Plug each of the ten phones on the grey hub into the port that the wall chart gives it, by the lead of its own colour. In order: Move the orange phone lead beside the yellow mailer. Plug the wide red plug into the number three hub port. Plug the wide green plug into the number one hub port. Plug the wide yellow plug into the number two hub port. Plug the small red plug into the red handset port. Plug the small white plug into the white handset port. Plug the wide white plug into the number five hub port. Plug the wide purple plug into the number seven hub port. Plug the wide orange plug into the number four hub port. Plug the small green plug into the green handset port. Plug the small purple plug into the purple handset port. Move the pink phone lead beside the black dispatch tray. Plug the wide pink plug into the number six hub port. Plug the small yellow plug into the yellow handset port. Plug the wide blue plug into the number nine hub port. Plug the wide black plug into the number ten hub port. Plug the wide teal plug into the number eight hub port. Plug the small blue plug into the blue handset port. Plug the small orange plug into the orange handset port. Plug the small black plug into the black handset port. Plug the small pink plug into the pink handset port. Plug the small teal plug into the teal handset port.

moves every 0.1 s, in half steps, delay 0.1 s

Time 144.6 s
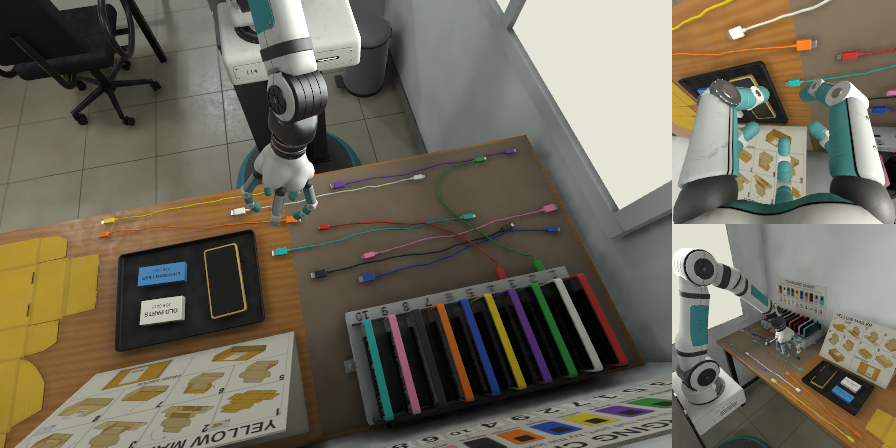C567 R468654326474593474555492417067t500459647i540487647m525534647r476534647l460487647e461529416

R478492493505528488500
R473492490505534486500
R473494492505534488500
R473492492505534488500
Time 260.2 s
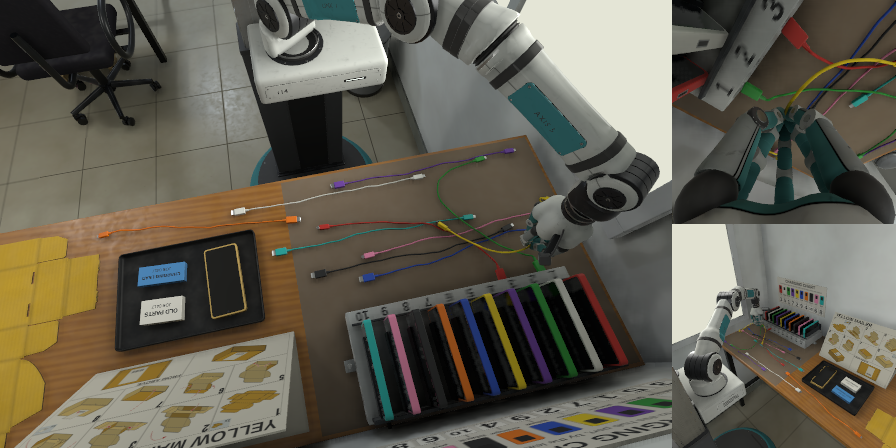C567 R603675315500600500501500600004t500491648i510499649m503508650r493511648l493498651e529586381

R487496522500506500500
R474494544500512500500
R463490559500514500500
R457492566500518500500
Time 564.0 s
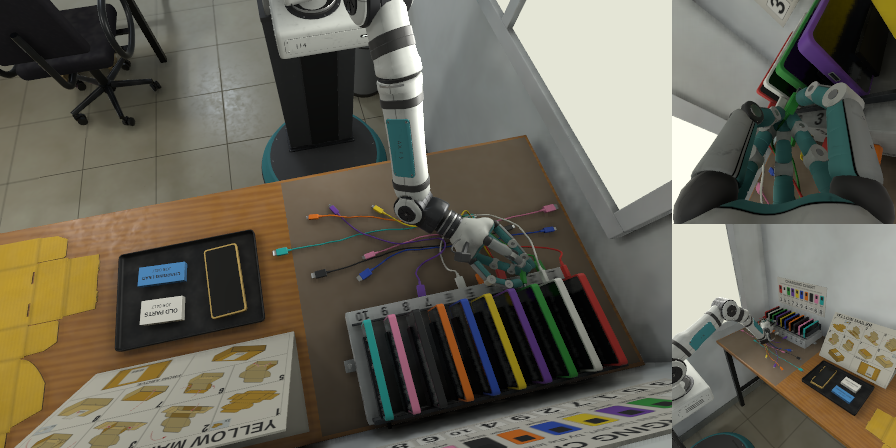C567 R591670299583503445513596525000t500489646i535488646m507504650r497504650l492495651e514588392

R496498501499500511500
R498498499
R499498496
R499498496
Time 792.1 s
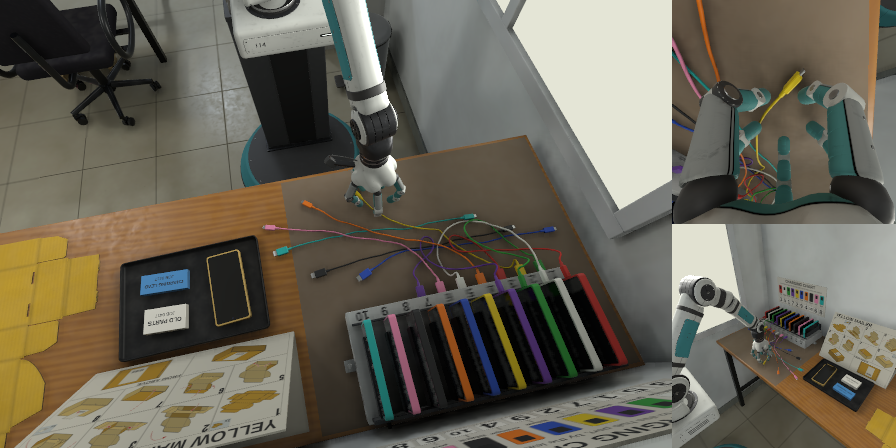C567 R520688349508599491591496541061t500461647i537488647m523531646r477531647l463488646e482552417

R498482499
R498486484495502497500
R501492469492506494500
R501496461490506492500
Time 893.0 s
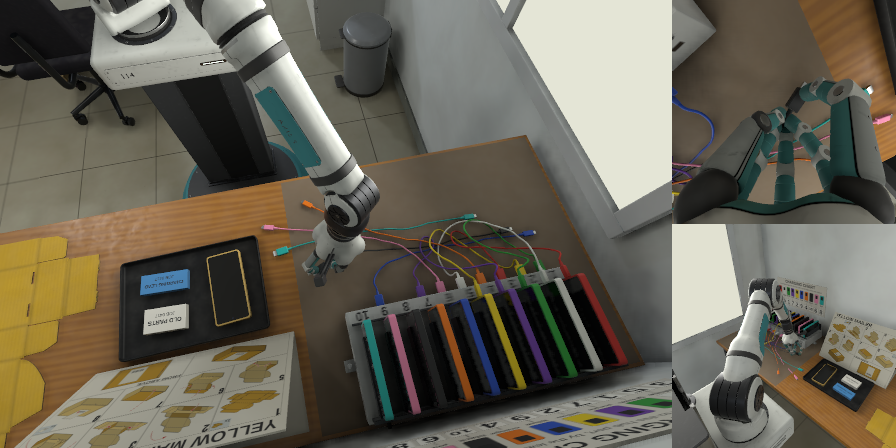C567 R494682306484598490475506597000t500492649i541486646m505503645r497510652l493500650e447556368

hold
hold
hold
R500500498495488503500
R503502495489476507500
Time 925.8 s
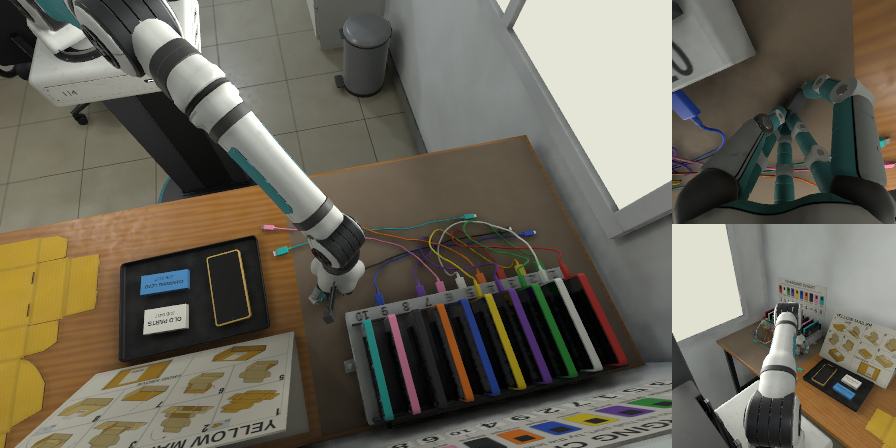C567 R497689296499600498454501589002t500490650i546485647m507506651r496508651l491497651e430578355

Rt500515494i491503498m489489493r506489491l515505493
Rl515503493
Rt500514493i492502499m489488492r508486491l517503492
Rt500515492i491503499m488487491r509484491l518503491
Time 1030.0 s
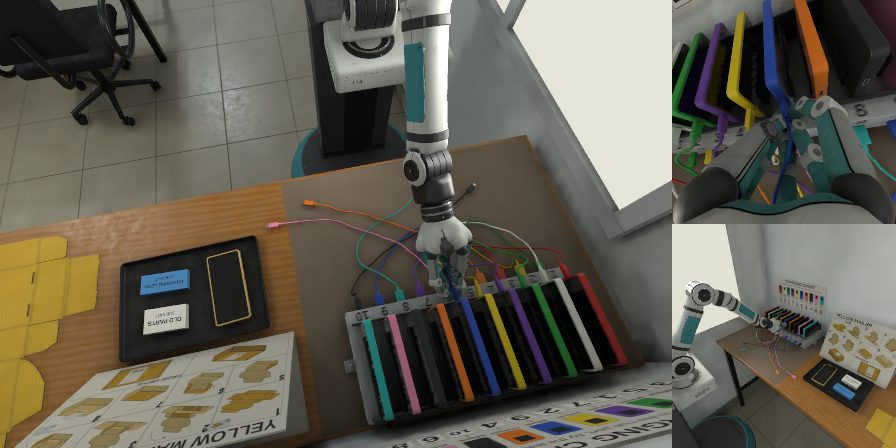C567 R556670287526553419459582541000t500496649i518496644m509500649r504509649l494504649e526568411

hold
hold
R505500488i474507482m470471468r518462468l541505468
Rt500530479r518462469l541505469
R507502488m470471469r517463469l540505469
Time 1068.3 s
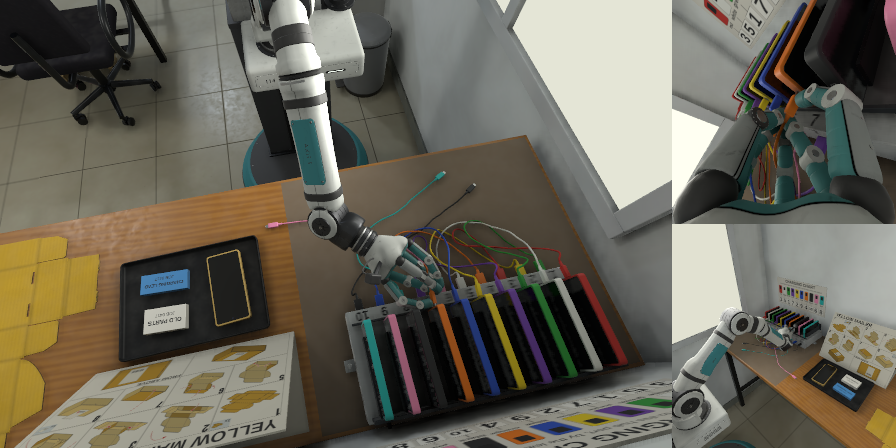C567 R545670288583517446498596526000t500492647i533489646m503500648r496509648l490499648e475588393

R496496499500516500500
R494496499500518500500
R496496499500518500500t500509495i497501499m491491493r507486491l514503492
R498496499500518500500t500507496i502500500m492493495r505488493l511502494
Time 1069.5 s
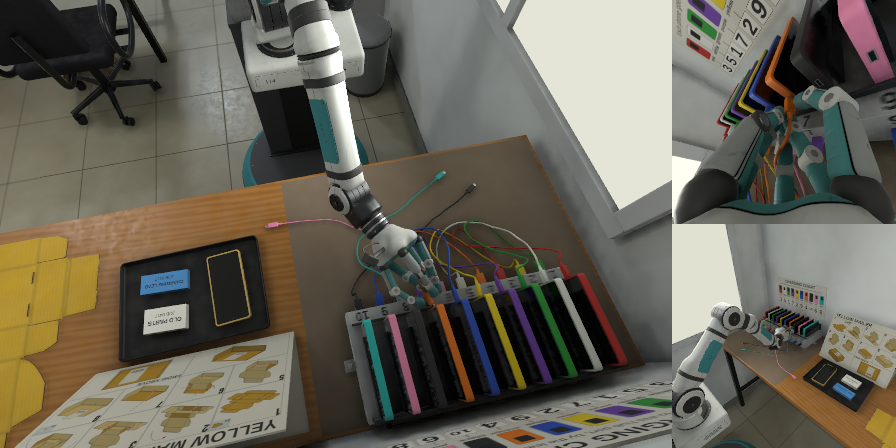C567 R543670287563517424506596526000t500491650i530490647m504502649r495510652l490498652e480583398

Ri495502500
Rt500509496i494502499m497500499
Ri495502500
Ri499500500r503492497l508501497
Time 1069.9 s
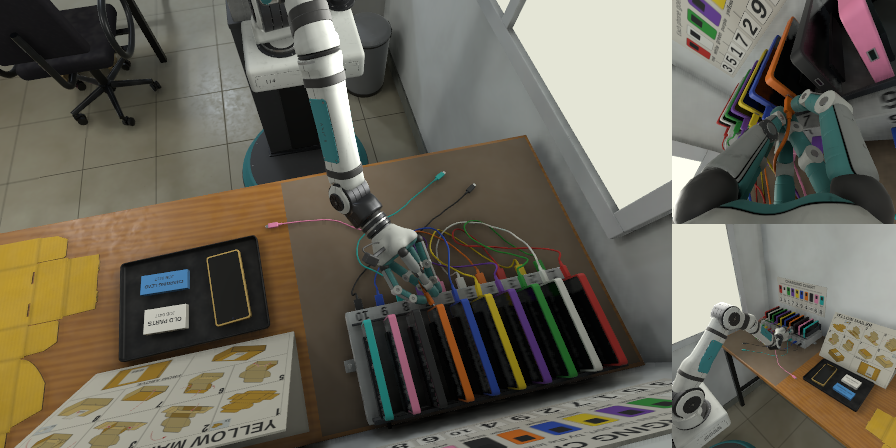C567 R543670287563517424506596526000t500492651i525492647m505502649r496510652l490499651e480583399

Rt500513494i494502497m492494496r507487493l514503494
Rt500517492i489504494m489489492r511481490l520504490
R498498500t500520489i485505492m486485488r513477486l525506486
R498498500
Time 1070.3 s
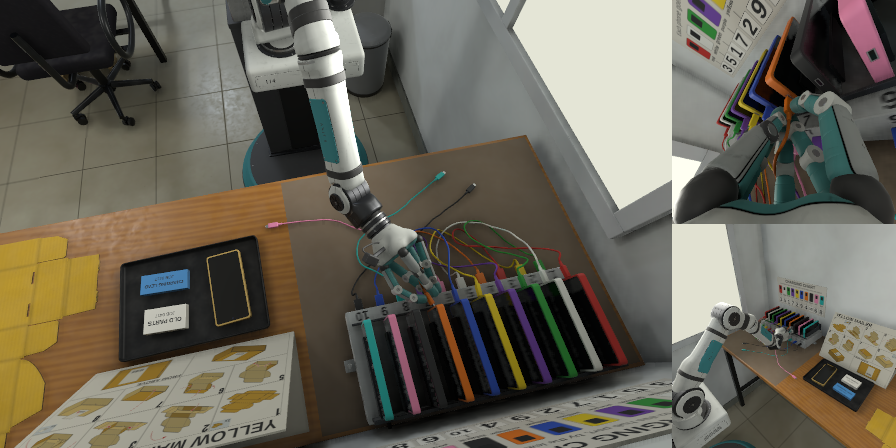C567 R543670287563517424506596526000t500493650i523493646m505502650r497509651l492500651e480583398

hold
Rt500519490
hold
hold
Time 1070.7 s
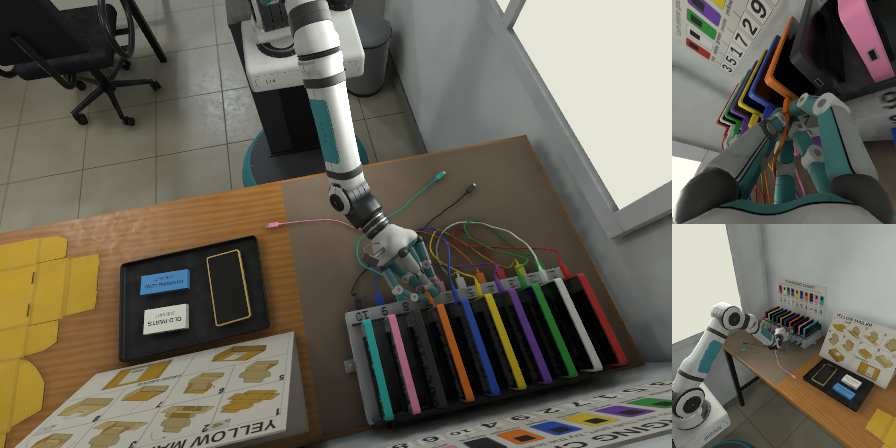C567 R544670287563517424506596526000t500494650i521494645m505503650r498510651l492500651e480583398

R500496502499506502500
R502498501497512505500
R505498503496514507500
R503498503496516507500
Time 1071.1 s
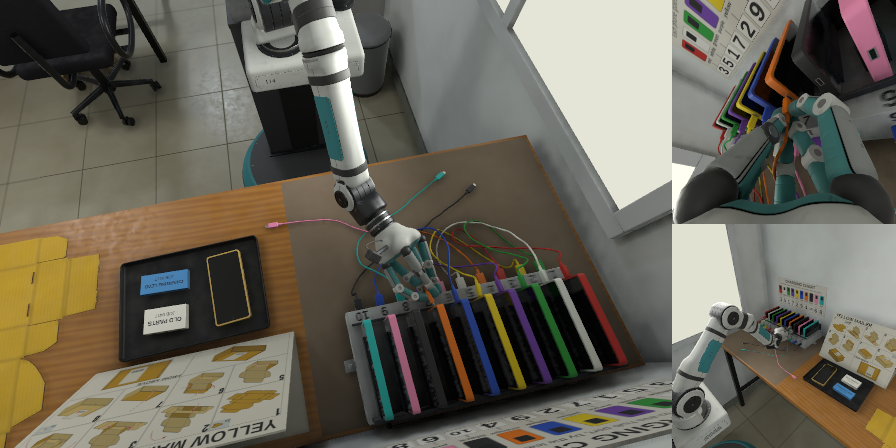C567 R544670287557517420504597524000t500494650i519495644m506499649r499509651l492501651e483582400

R503498503496516507500t500517491i493501497m486490491r509480489l521503489
R503500503498514507500t500515492i495500498m488492493r507483491l518502491
R502498501499508504500
R500496498
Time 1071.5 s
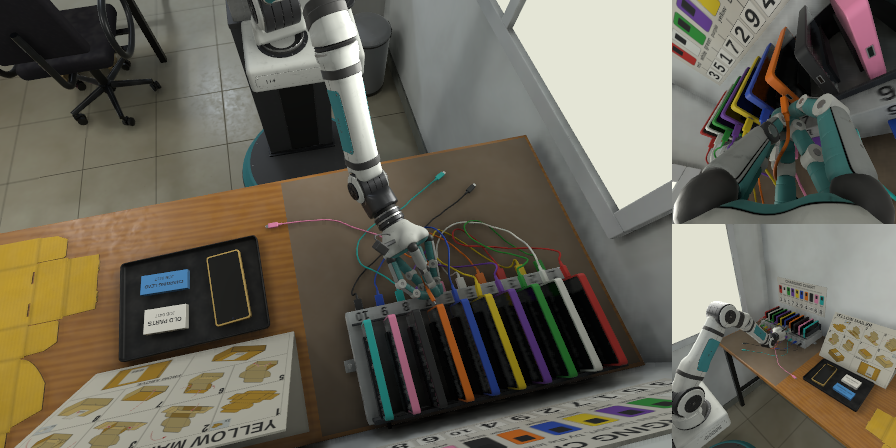C567 R545670287549518415502598522000t500493650i520495644m508499649r501508650l492501651e485582401

Rt500516492
R498498499
hold
R498498500
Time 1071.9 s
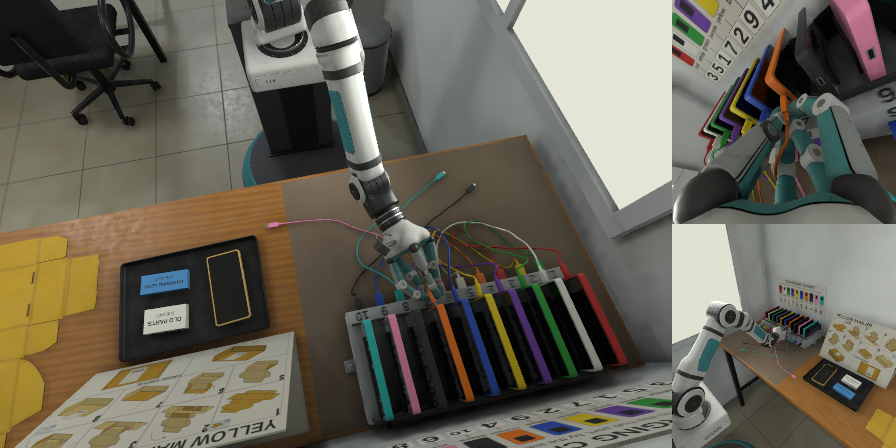C567 R545670287549518415502598522000t500493651i520494644m508499649r501508650l492500651e486582401

hold
hold
R498496507510492498500
R495496512522484499500
R493496512527482502500t500517491m485492492r506483491l519503490
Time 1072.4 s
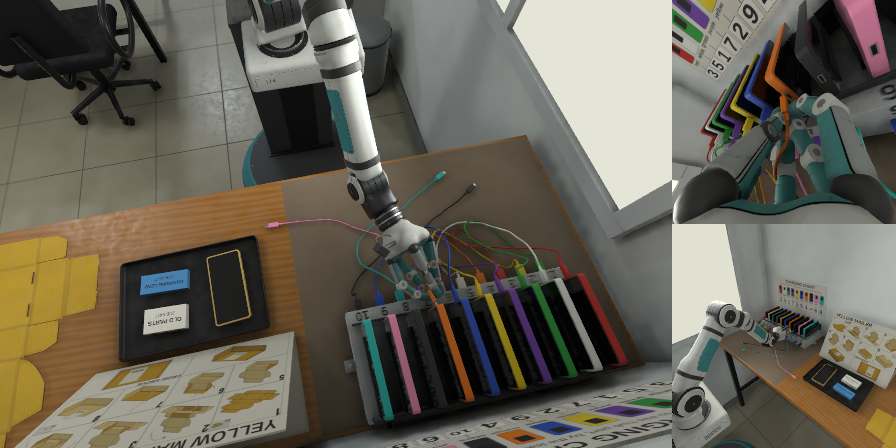C567 R545670287552522418502596527000t500493651i520494644m508499649r501508650l492500651e485581402

R494498510526486506500t500518491i492502497m484491491r507482490l521504489
R496496507525490508500t500520490i491503496m483489490r508480489l523504488
R495496505523492511500i490503495m482489489l523504487
R496496507520494516500
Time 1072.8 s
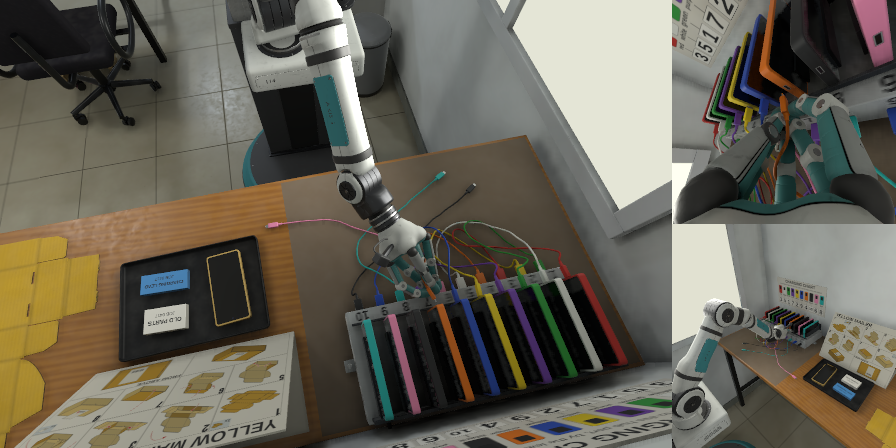C567 R545671289558540429494589545000t500493650i520494644m509498649r502507649l492501650e480577404

R496496507517498518500
R498498509513502519500
R500496508509504520500
R499496506504508524500
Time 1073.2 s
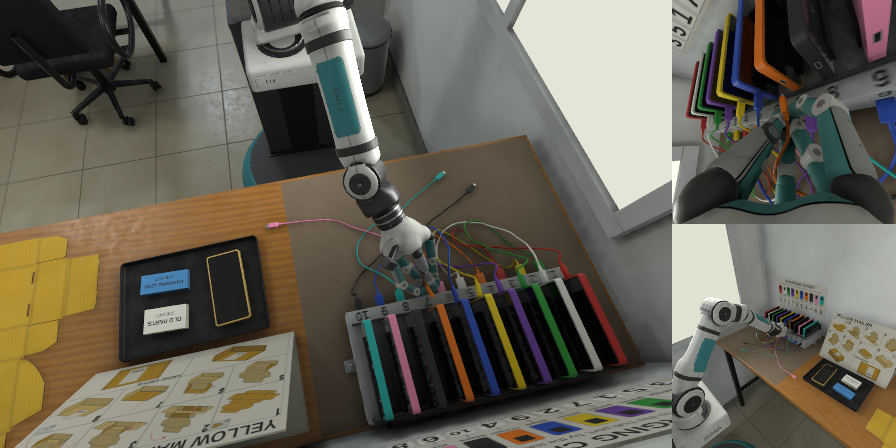C567 R544671291552555435482582555000t500493650i519494644m509498649r502507649l492501651e480575407

R497498503498510525500
R499498502497510519500
R499496502499506513500
R499498504500504510500
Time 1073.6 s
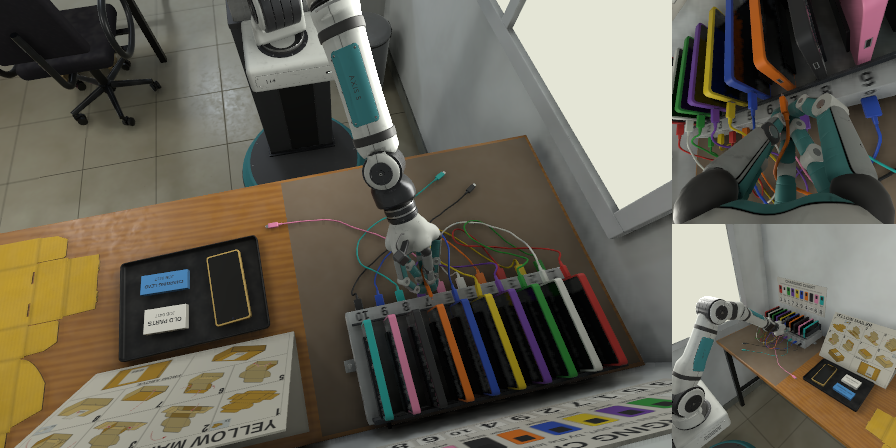C567 R544671291538562432472578556000t500493650i519494644m509498649r502507649l492501651e483574410

R499502506500504510500
R500504508500504510500
R499500504498504509500
R498496500496506509500
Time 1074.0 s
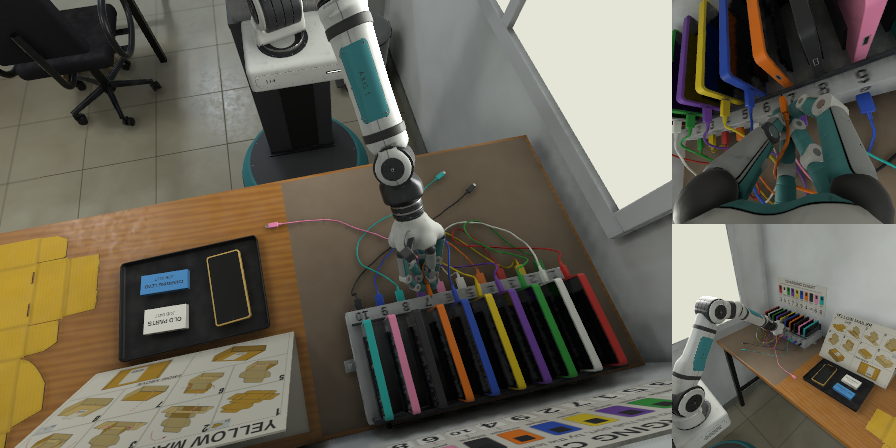C567 R544672292531565431468576557000t500493650i519494644m509498649r502507649l492501650e484574410

R498496500494510518500
R500498502493510522500
R501500504488510517500
R498502500482508513500
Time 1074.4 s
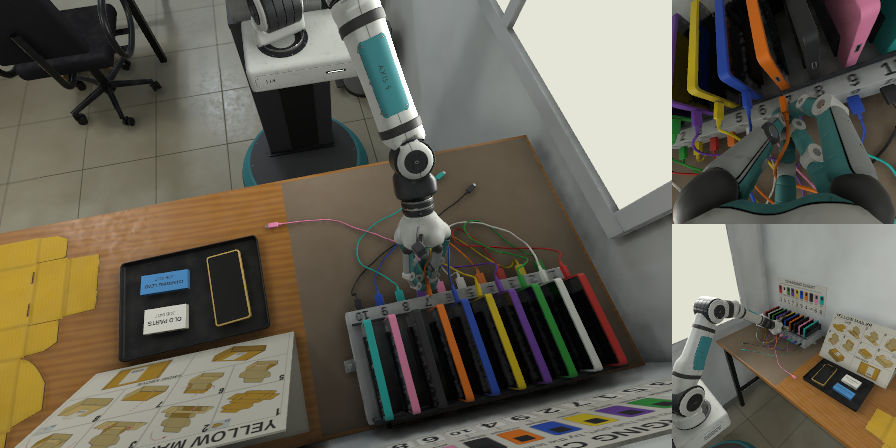C567 R544672292519565427462574556000t500493650i519494644m509498649r502507649l492501650e487575411

R500502498479506507500
R500502498478502503500
R499500496475498500500
R498500492476496496500t500517492i495501498m485493493r505484492l518502491
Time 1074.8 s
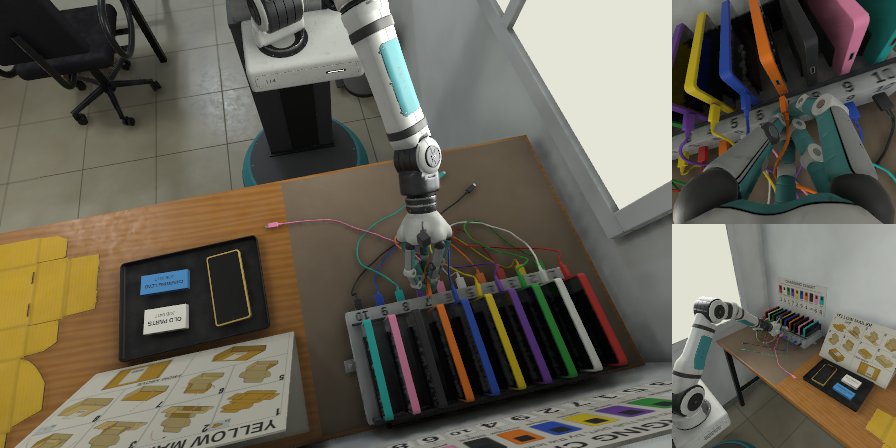C567 R544672291513554417460580545000t500493650i519494644m509498649r502507649l492501650e490576411

R500500490477492489500i494501497m485492492
R496502493478488485500t500516492i495501498m485493493r504484492
R498500499484488485500t500517491i493502497m484491491r506482491l520503490
Rt500519490i492502496m483490490r507481489l522503488
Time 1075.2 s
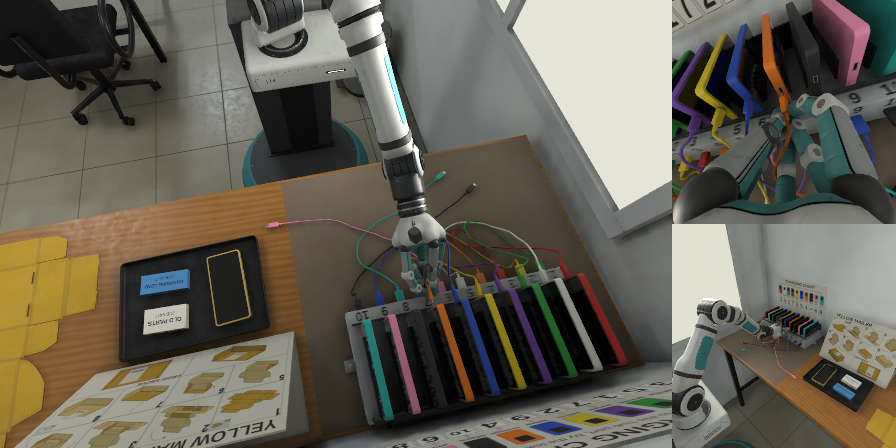C567 R544672289524537410465590528000t500493651i520494644m509498649r502507649l492501651e490578408

R499496502498498499500t500517492i495502497m485493493r504484492l518502491
R499498502
hold
hold
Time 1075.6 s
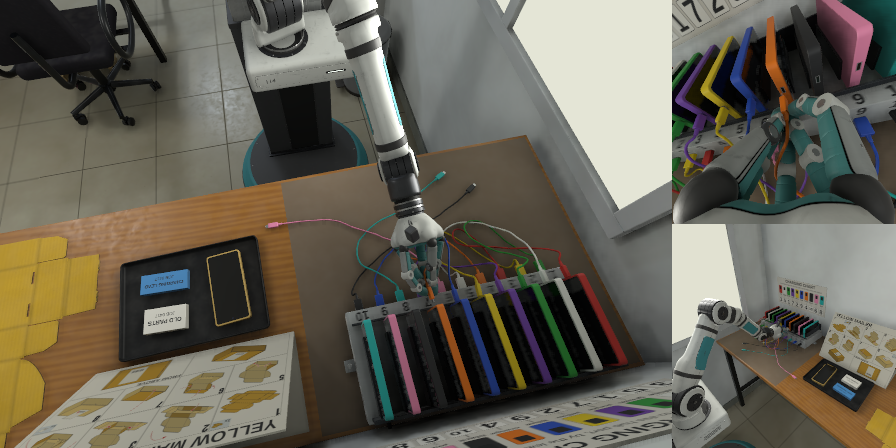C567 R544672289525536410465590527000t500493650i520494644m509498649r502508650l493501650e490578408

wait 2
R500498498497502497500
R499498496497504495500
R499498496497504495500
R500496498497504495500
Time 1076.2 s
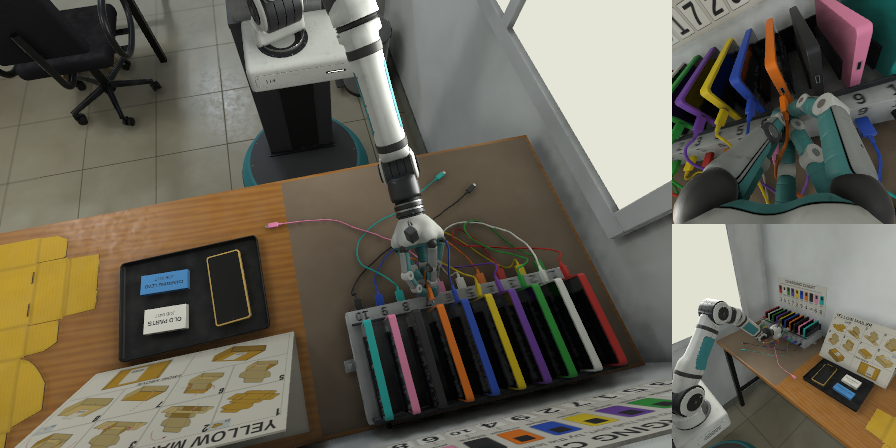C567 R544672288524534409468591526000t500493650i520494644m509498649r502508650l493501650e491580407

R500498498
R499498496
R499498494
R499496496
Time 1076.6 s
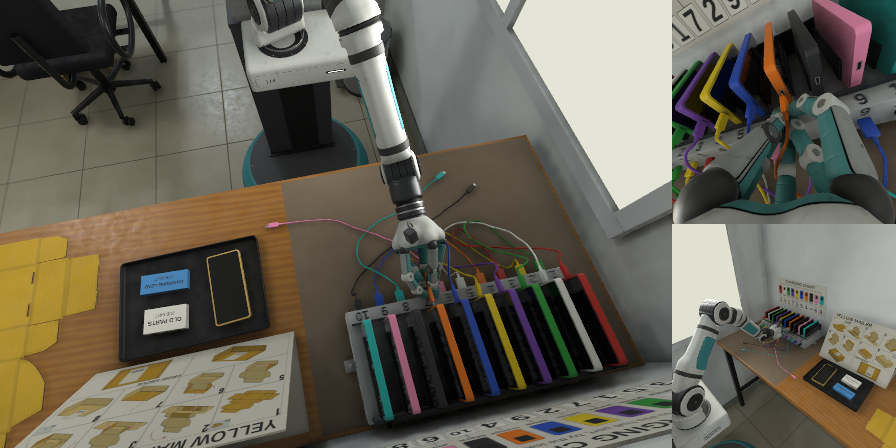C567 R545672287523533408470592525000t500493651i520494644m509498649r502508650l493501650e492580406

R499498496
R499498496
hold
Rt500518491i493502497m484492492r505482491l519502490
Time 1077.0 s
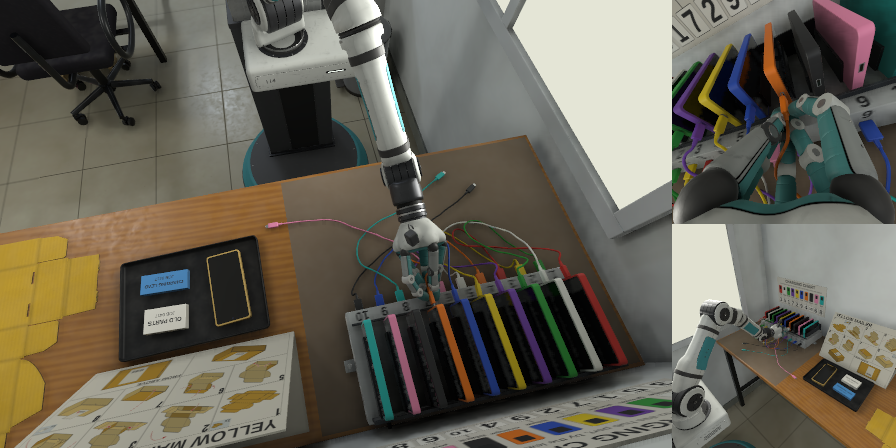C567 R545672286523533408470592525000t500493650i520494644m509498649r502508650l493501650e492581406

Rt500519490i492502496m483490490r506481489l521503489
Rt500520489i490503495m482489489r507479488l522503488
hold
Ri491502496
Rt500522488i488503494m480486486r509476486l526504485
R500496498t500528484i482505489m475480479r514470479l533506478
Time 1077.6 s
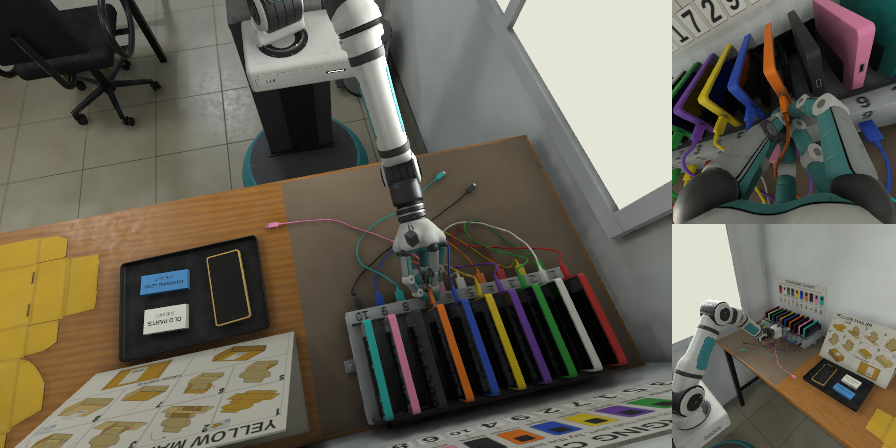C567 R545672286523533408470592525000t500493650i519494644m509498649r502508649l493502650e492581406

R499496496t500528483i481506489m474479478r514469478l534506477
R499496494t500529483m474479478r514469478l534506477
R499496494i481505489
hold
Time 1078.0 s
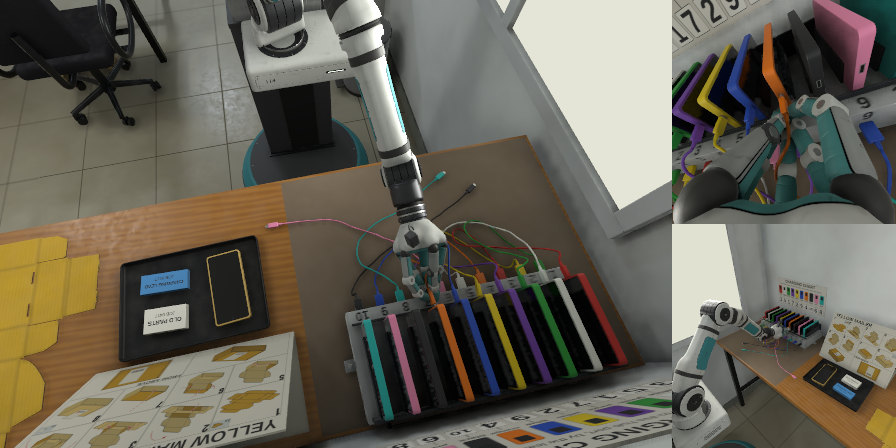C567 R545672285523533408470592525000t500494650i518495643m509497649r504507649l494503649e492581406

R501496496
hold
hold
hold
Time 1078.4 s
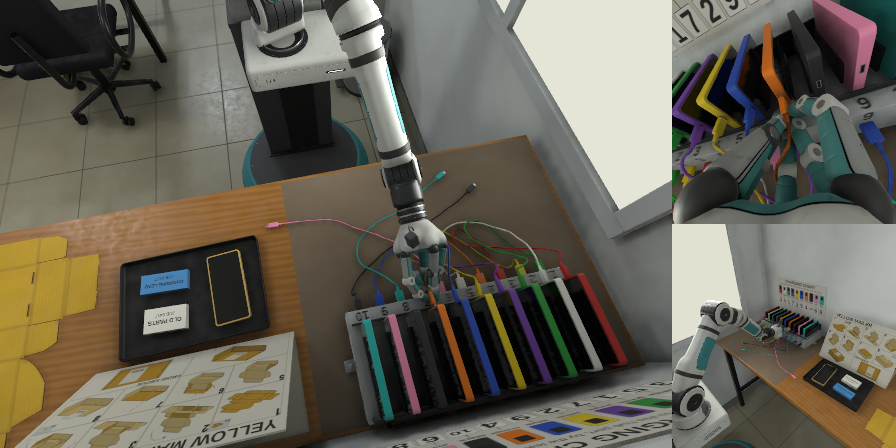C567 R545673285523533408470592525000t500495650i519495643m509497649r504507649l494503649e492581406

R501496498499504496500
R503494497501506494500
R503494497501506494500
R503494497501508494500
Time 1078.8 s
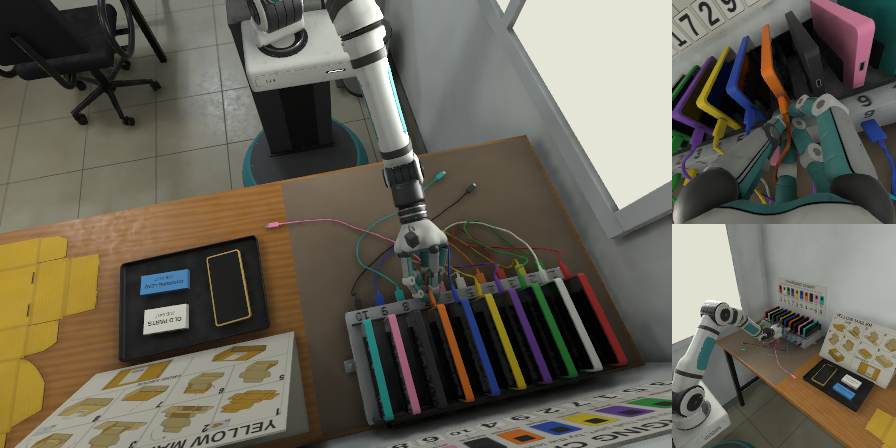C567 R545673285521532408474593527000t500495650i519495643m509497649r504507648l494503649e493582406

R503496497501508494500
R504496499501506494500
R503494497501504496500
R501494498
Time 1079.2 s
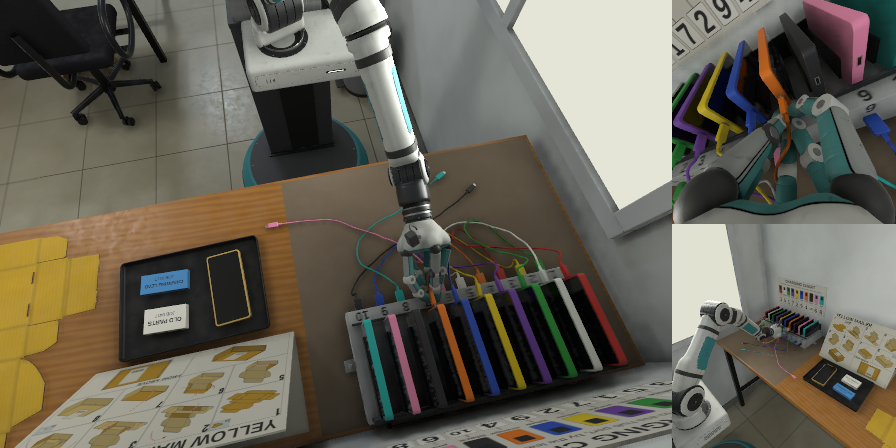C567 R546673285517532407479594528000t500495650i519495643m510497649r504507648l494503649e494582406

hold
hold
R501496496t500528482i480506487m473478476r513468476l535505475
R501496494t500529481i479506486m472477475r514468475l536505474
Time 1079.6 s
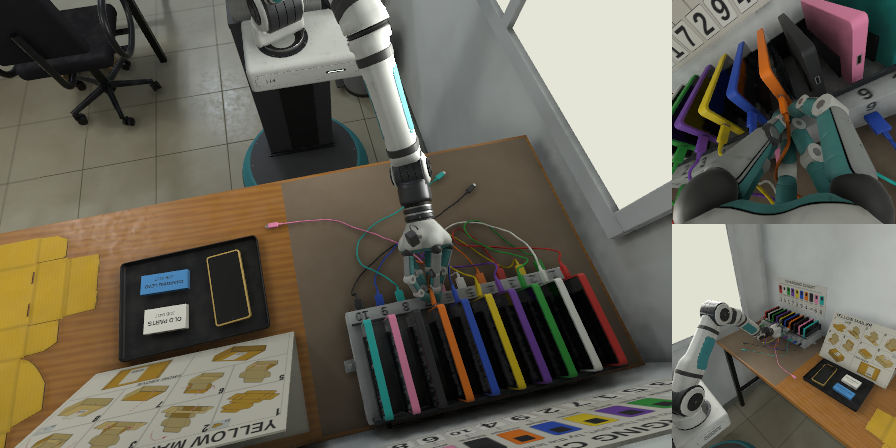C567 R546672285517532407480594529000t500495650i519495643m510497649r504507648l494503649e494583406

R500494492
R502494491t500530481i478507486l536505474
hold
hold
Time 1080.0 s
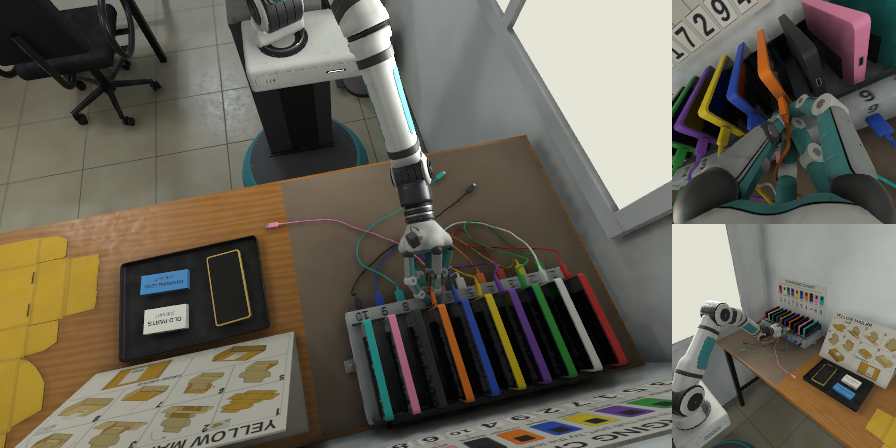C567 R546672284517532407480594529000t500495650i519494643m510496648r505506648l495504649e494583405

hold
R500496498
R500498498
hold
R500498498
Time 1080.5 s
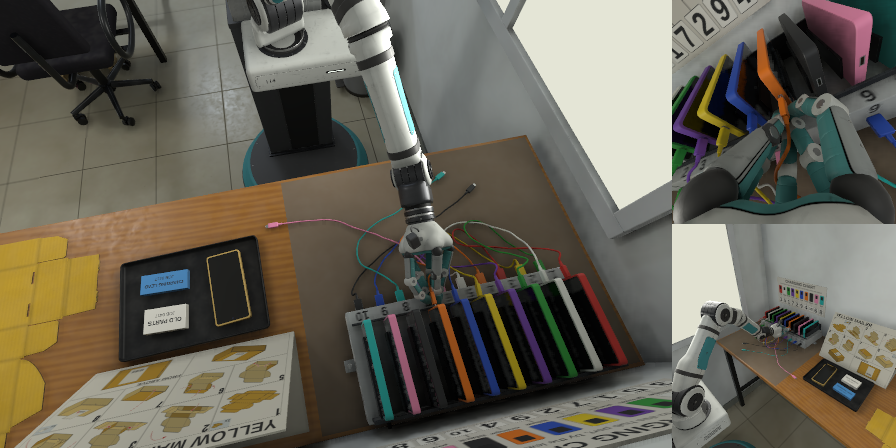C567 R546673284517532407480594529000t500495650i519494643m510496648r505506648l495504649e494583405

R500498498
R499500496
hold
hold
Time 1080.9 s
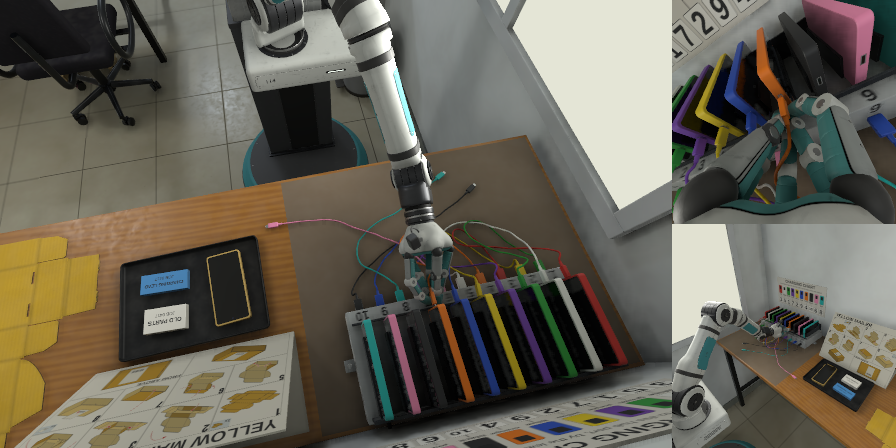C567 R546673284517532407480594529000t500495650i519494644m510495648r505506648l495504649e495584405

hold
R497494505
R496494509
R495496514t500527484i480507489m474482480r511471480l533504478
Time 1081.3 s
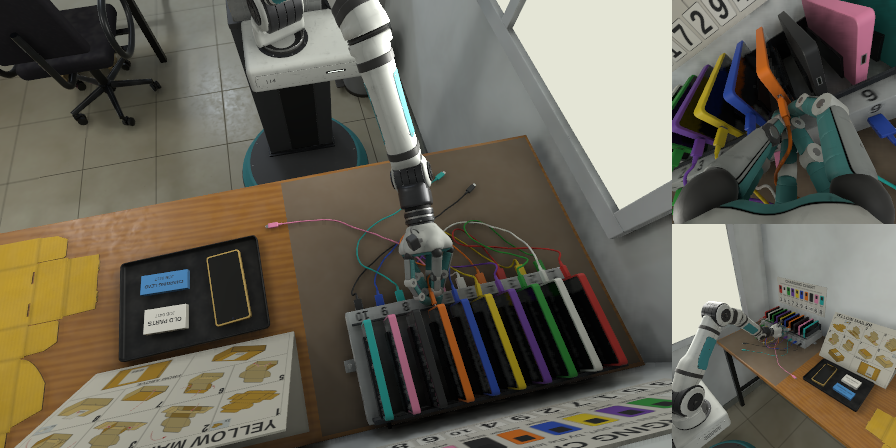C567 R546673284517532407480594529000t500495650i519494644m510495648r506506648l495504649e494583405

R496498516t500520489i488504494m479490488r505479488l523502487
R494498518t500517491i492503496m482493491r503483491l519500490
R494496518
R494494516
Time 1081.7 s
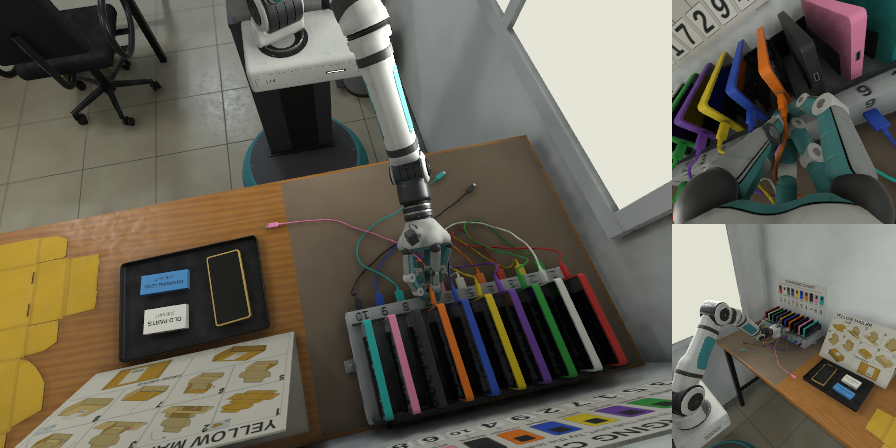C567 R546673287517532407480594529001t500494650i521493644m510496648r505506648l494503649e494581407

R493492514
hold
R497498505
R499498502
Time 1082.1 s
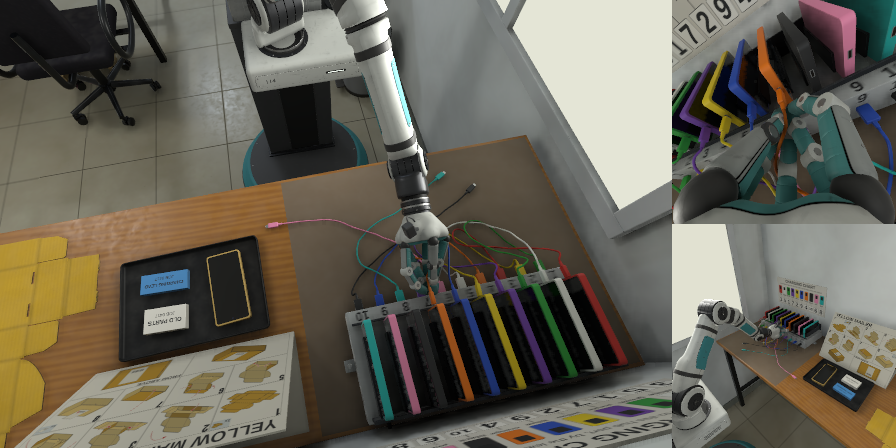C567 R545672289517532407480594529001t500494650i521493645m510496648r505506648l494503649e493580408

hold
hold
Rt500515492i491503496m487492492r505487493l516501491
R497498505t500504497i494502499m494501498r498497498l505498497
Rt500491497i498501501m503513499r487507500l489493500
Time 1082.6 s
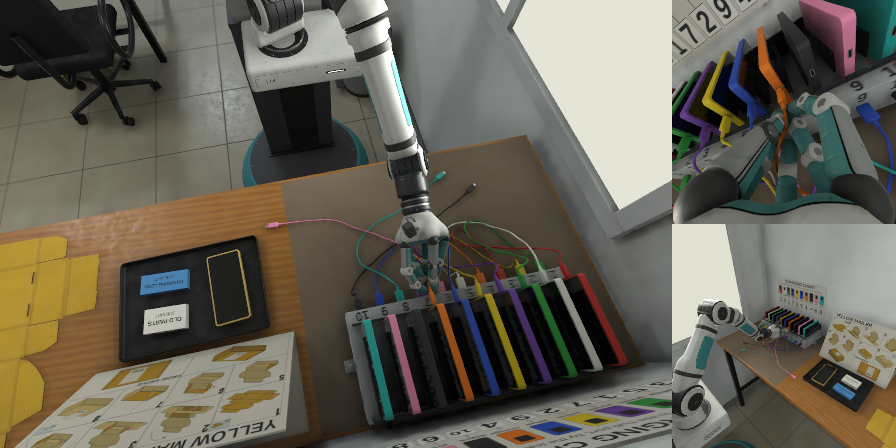C567 R545672290517532407480594529002t500493650i521493645m510496648r505508648l494504649e493580408

Rt500487498i499500502m503517498r483510499l490493497
R496492501t500486498m507520501r485513498l484491499
R494488501t500490499m505513500r487510497l491494498
R492486500t500494499m501508501r489507498
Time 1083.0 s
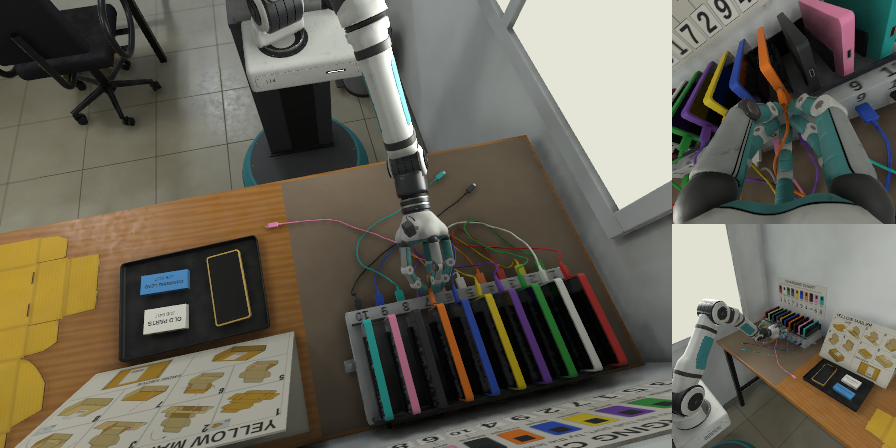C567 R545672290517532407479594529021t500481648i521493647m513512647r491516647l483496647e493580408

R494486499t500498499m498503499r495501500l497497499
R494486499t500500499r500498502
R494488499t500501500r503497502
R493488498l499498500
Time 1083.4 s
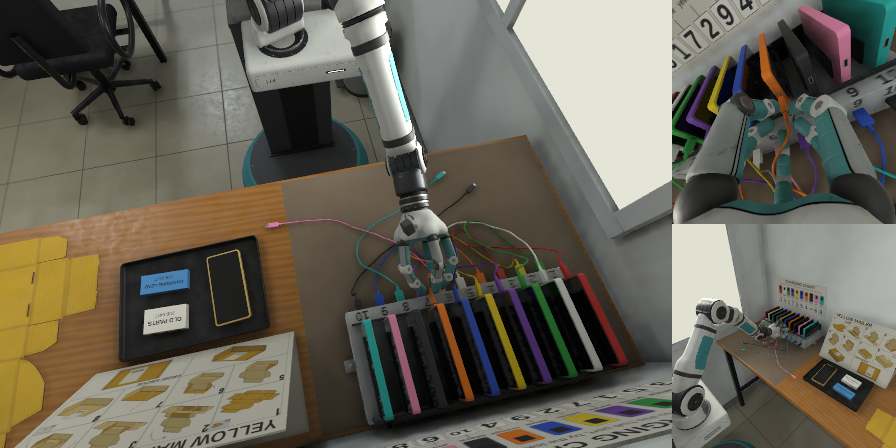C567 R544669289517532407479594529029t500478646i521493647m512517646r485519647l479494646e492578409

R493488498
Rl501500500
hold
hold
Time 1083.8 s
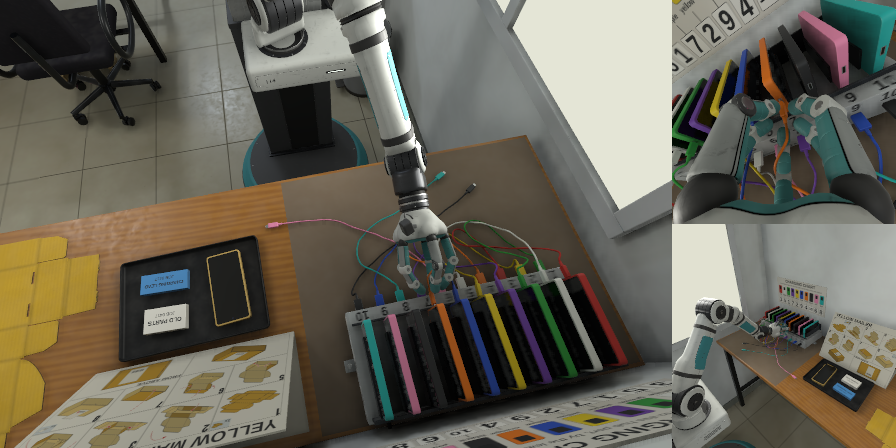C567 R543668289517532407479594529027t500479647i521493647m512517646r487517647l479492646e491578410

R497502503t500504500i496501500m498498500r503497500l502501500
R497506503t500505500i494502500m497497500r504495500l504502500
Rt500505499m497496500
R498500500t500505500i494502499m497496500r504495499l504502500
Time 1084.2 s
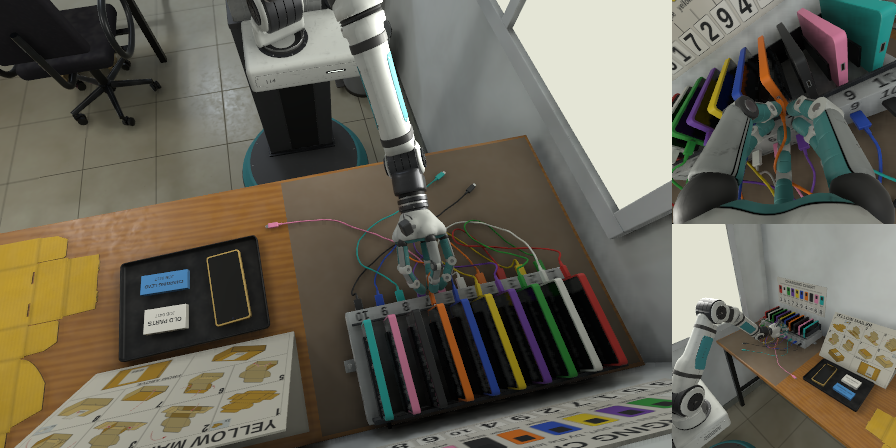C567 R543669289517532407480594529019t500483647i516495647m510514647r490514647l482494646e492578409

Rt500505500i494502499m497496500r504495499l504502500
Ri494502499m497496500r504495499l504502500
Rt500505500m497496500r503496500l505501500
Rt500505500i495501500m497496500r503496500l505501500
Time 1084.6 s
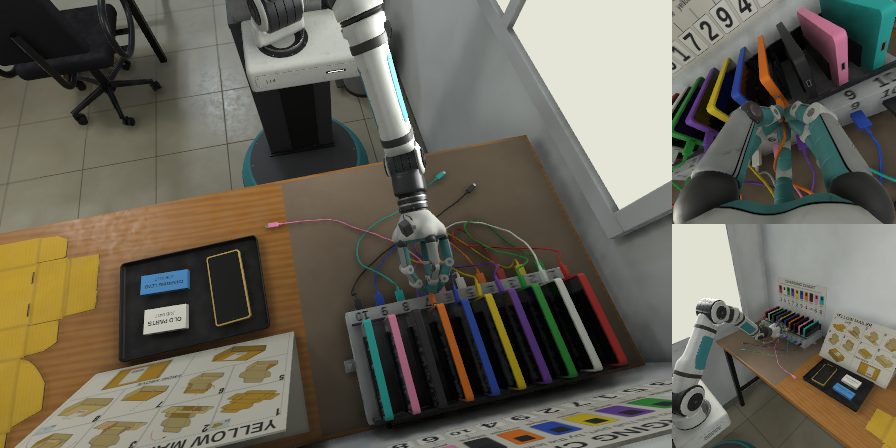C567 R543669289517532407480594529009t500487647i511497647m508511647r493509647l486496647e492578409

Rt500500499i495502500m496495500r504495501l505501500
Rt500499499i494502501m496494500r505493501l506502499
Ri492502501m495492501l507502500
Ri491503499m494491499r502498497l508503501
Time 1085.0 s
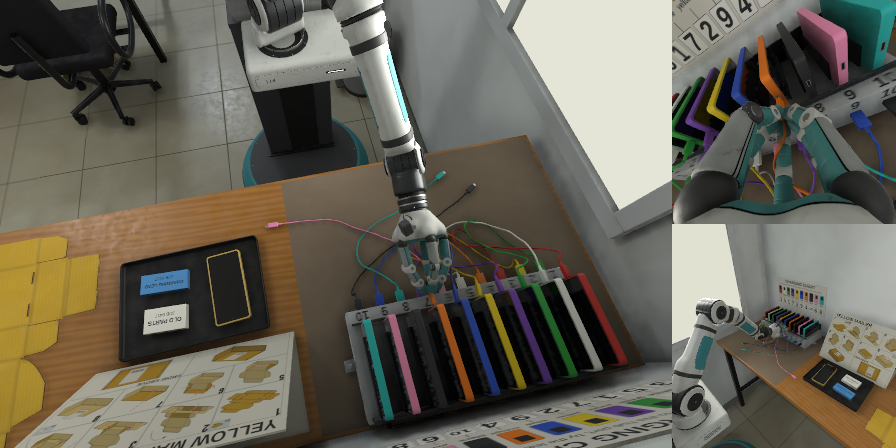C567 R543669289517532407480594529007t500487647i510496650m507509651r494507651l489496648e492578409

Ri492503498m493491497l509504501
Rt500503498i492504495r506494496l507502495
Rt500507497i487505493m491488493r510489495l512504491
Rt500510495i481507489m488483489r513484492l516506486
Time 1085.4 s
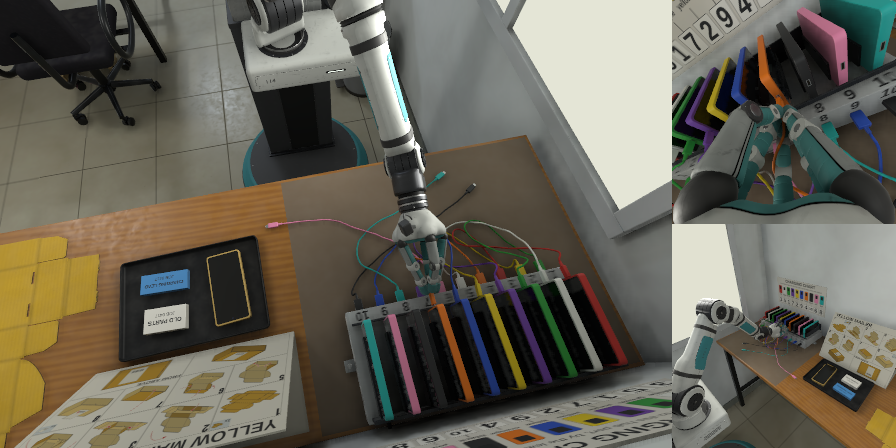C567 R543669289517532407480594529005t500487647i508496651m505507651r494506651l491495650e492578409

Rt500513493i475509485m484478484r517479486l522509483
R500496498t500510494i478510486m488482487r515482487l519508486
R499498496t500511493i476510485m487482486r516482486l521508485
R499498494t500512493i475511485m486481486r517481486l522509485
